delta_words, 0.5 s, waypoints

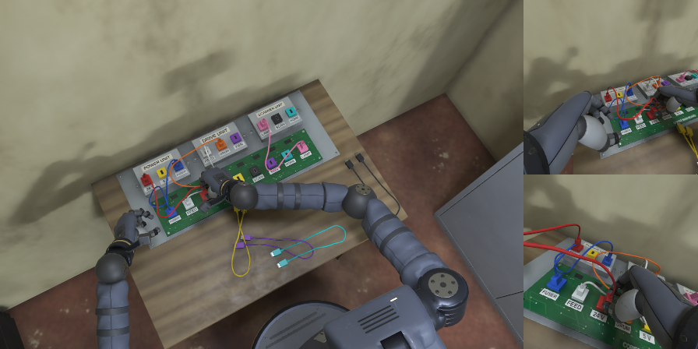R -129 1436 481, -28 96 -8, -46 -6 89, 2, tips 13 35 124, 16 60 125, 7 45 63, -10 43 56, -22 42 51. L -260 1334 355, 49 83 27, 47 1 -88, 14, tips 15 -27 124, 15 -67 125, 7 -44 74, -10 -40 66, -21 -39 59. Base. Camera 1489, 2 94 35, 100 -3 0

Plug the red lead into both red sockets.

R down 17 near 4 tipaway 3 cw 2 tipright 3 close 2t506535483i507467483m500499500r500499500l500500500 L away 1 close 1t500500500i500500500m500501499r500500500l500500500 B500500500
